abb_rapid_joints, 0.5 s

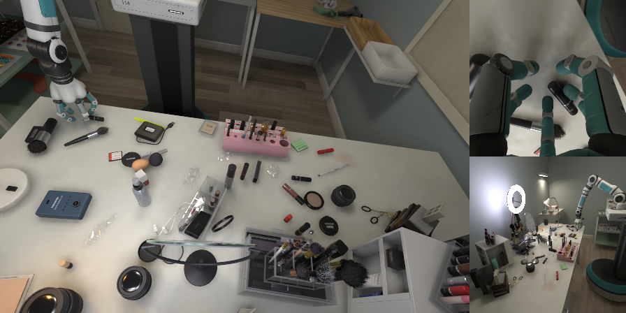R joints 20 49 112 -13 18 -96, 489 -177 25, -1 -7 -100, 3 100 -7, 48, tips 0 -32 146, 30 -10 146, 19 26 147, -19 26 147, -30 -10 146. Torso joints 720. Base. Camera 1072 357 661, -60 8 -80, -6 99 14
MoveAbsJ [20.3,49.2,112.2,-13.0,17.9,-96.4], vmax, fine, tool0;
g_MoveTo 48.2;
Set_thumb [0.0,-32.2,146.4];
Set_index [30.4,-10.1,146.5];
Set_middle [19.2,25.9,147.1];
Set_ring [-18.7,25.7,146.8];
Set_little [-30.4,-10.2,146.5];
Set_torso [719.9];
Set_base [0.0,0.0,0.0];

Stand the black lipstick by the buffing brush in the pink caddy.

MoveAbsJ [20.4,51.0,111.4,-13.7,16.8,-95.7], vmax, fine, tool0;
g_MoveTo 36.3;
Set_thumb [0.0,-25.2,146.4];
Set_index [24.4,-8.1,146.5];
Set_middle [14.8,20.1,146.3];
Set_ring [-14.6,20.0,146.2];
Set_little [-24.4,-8.2,146.5];
Set_base [0.0,0.3,0.0];
